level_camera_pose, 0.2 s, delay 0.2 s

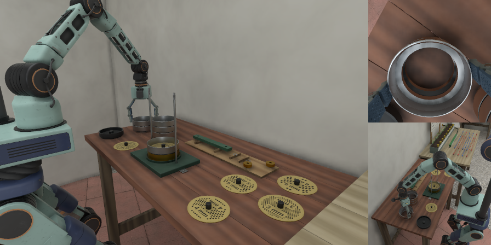R -224 318 1182, 0 100 0, 100 0 -4, 119. Base. Camera 373, -1 27 96, 100 2 0
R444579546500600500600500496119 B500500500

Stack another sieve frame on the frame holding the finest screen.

R444578546500600500600500496109
